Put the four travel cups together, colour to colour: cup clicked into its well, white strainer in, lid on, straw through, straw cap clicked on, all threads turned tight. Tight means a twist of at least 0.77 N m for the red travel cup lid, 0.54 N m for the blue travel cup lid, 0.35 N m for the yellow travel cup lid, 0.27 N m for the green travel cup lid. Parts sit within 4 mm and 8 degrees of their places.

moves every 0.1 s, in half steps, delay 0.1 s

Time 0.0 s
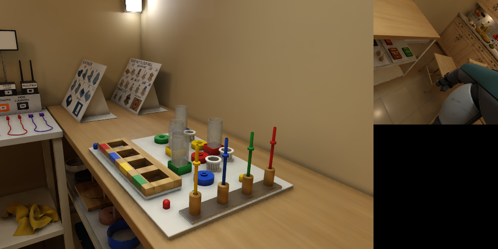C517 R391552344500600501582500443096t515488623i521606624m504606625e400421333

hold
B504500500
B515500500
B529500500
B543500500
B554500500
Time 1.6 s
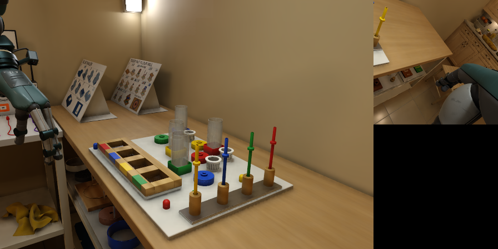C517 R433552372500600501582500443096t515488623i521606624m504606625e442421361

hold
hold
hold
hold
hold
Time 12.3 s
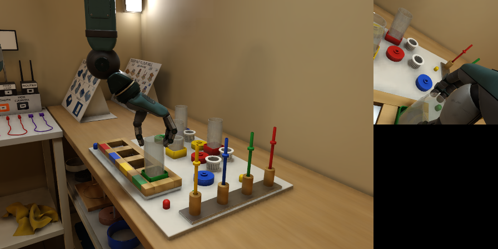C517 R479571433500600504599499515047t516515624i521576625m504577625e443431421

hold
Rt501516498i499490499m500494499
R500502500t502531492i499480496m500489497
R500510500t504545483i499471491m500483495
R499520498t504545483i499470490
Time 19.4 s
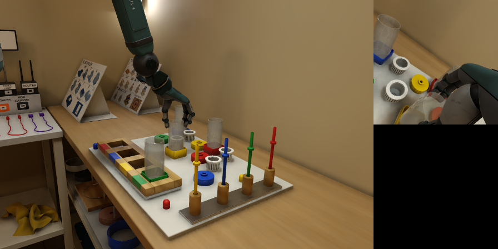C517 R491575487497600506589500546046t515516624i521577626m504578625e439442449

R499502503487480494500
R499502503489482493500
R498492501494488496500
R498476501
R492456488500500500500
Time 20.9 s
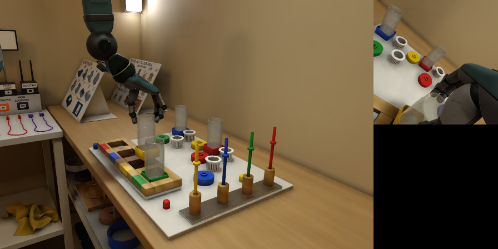C517 R468562454500600500591500541046t515516625i521576626m504577626e432422433

R491500486
Rt499505499i501497499
hold
hold
R501510504
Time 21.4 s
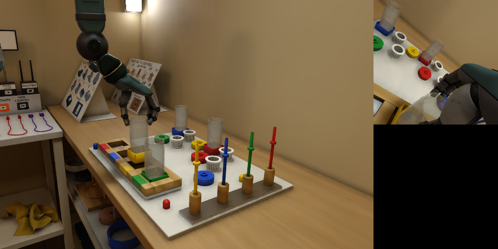C517 R466562451500600500592500540046t514516624i522576625m504577626e432422433

R501522508
R501530508
R499530504
R498530501
R497530499
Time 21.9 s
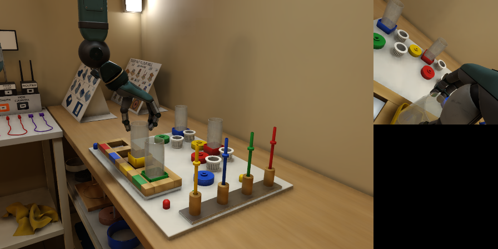C517 R466568452500600500591500540045t514516624i522575625m504577626e436428435

R500522500
hold
R498504501
hold
R498502501t502504500i499500500m501496499
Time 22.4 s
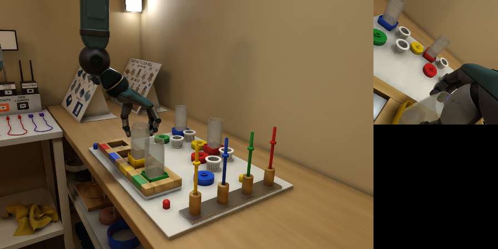C517 R466571452500600500591500540045t513517624i522574625m503578626e438430436

R498494501
R498486501
R498482501
R500482500
R500488500
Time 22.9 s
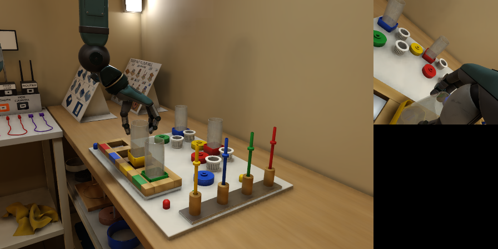C517 R466568452500600500591500540045t515516624i521575625m504578625e436427435

hold
hold
hold
R502506499496496501500
R504514499494492500500
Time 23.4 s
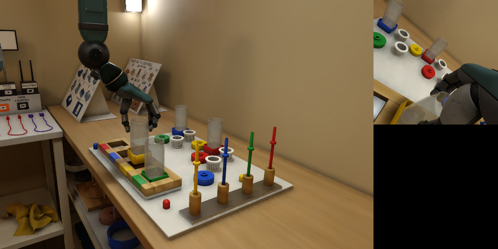C517 R466568452500600500591500541045t515516624i521575625m504578625e436427435

R502522499
R500528500497496499500
R500530500
R502528499500500500500
R499518498
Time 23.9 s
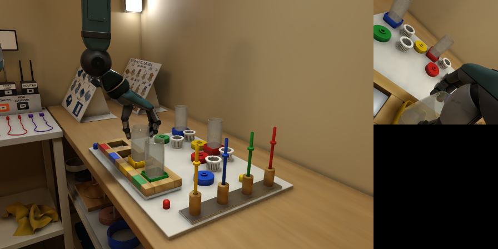C517 R466574452500600497590501544045t515516624i521575625m504577625e440433437

hold
hold
Rt499515498i500493499m500493499
R500502500t501530492i500483496m500488497
R498508501t503544484i499473492m500483495
R496514499t503544483m500482495
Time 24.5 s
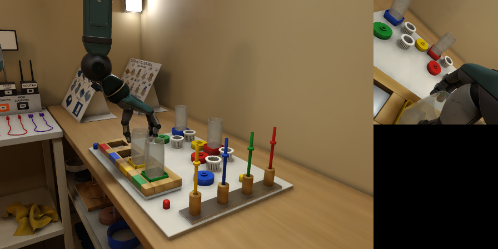C517 R466576452500600497590501544042t516518624i521573625m504577625e440434437

R496520499t504544482i499472491m501480494
R497528499
R501530497t504544482m501482495
R501532496
hold
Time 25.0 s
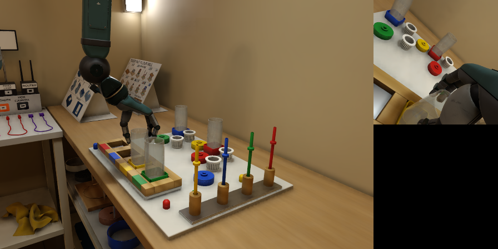C517 R466577452501600497590500544041t517518624i522572625m504576624e441436438

hold
R504502501500500500500
hold
hold
hold
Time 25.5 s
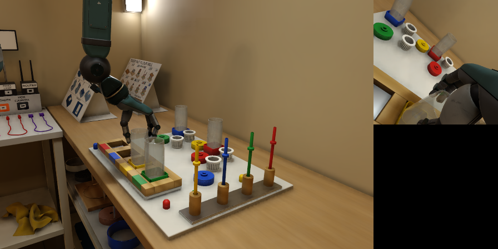C517 R466576453501600497590500545041t517518624i522571625m504575625e441435437

hold
hold
R502502499
hold
R502500499
R501496497501500502500
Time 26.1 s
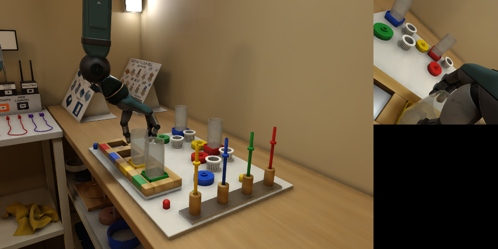C517 R466576453501600497590500545041t517518624i522572625m504576625e441435437

R501492496499500503500
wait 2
Rt502533490i498480494m500487497
Rt500510499i499494499m500496500
Rt500499500i500501500m500501500
R499494496t500497500i500503500m500503500
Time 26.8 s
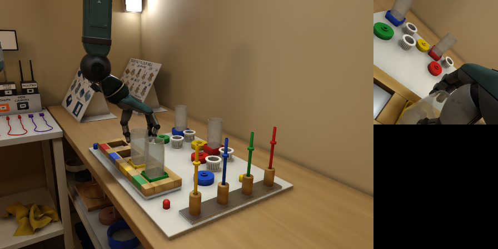C517 R466576452500600497589501545043t517517624i522573625m504577626e440434437

Rt500495499i500505500m500505499
Rt499486499i499514500m500514499
Rt498490500i499515500m500512500
Rt498495500i499508500m500504500
Ri499501500
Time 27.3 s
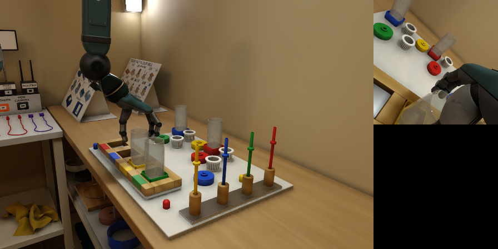C517 R465575452500600497590501545070t516505624i522589625m504590625e440434437

R500500500i500498500
R500496500
R500480500i500499500
R503460501
R513438506500498500500
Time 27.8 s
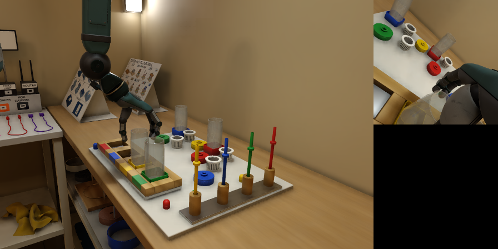C517 R465572452500600497590501545067t515506624i521587625m504588625e438430436

R527432516497494499500
R554456535494488496500
R576486550492482494500t500501500
R589502558491480492500
R590502560491480492500
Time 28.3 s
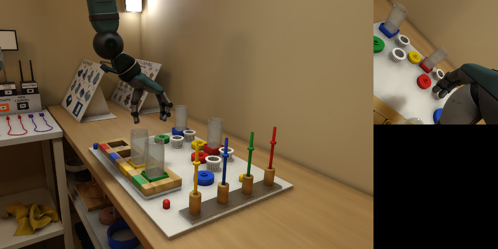C517 R478562460504600492585501553066t515506624i521587625m504587625e433425436

R586500560493480492500
R584500562493482492500
R584502562492482490500
R585502564492480490500
R583502565492480490500
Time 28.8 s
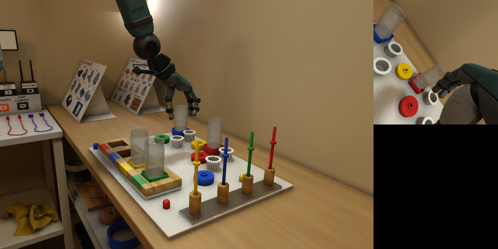C517 R501562476513598486574500567066t515506624i521587625m504587625e438434442

R581502565493482492500
R579502564493482492500
R573502560493484492500
R556502547496488493500
R536500530498492494500
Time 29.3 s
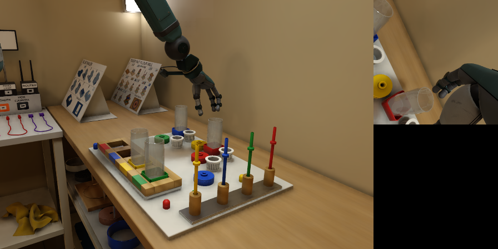C517 R522563492522596482563501578066t515506624i521587625m504587625e443448447

R515500514499496496500
hold
R500500500
hold
R500502500
R498514501
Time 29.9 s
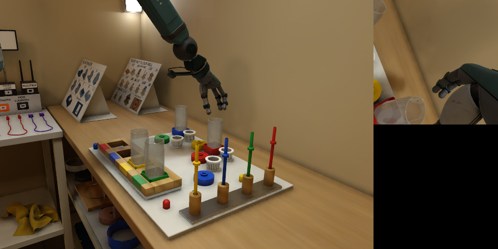C517 R525563495524595481561500579066t515506624i521587625m504587625e443450448

R499528503
R501544502
R500550500
R497546499
R500530500
